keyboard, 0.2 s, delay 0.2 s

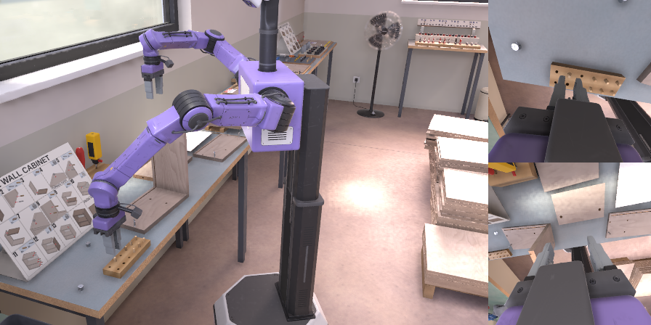R -362 492 1730, 0 100 0, 33 0 95, 67. L -388 791 1083, 0 100 0, 32 0 95, 19. Base. Camera 1663, 0 42 91, 100 -1 0

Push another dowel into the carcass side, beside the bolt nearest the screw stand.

L> f12 q1
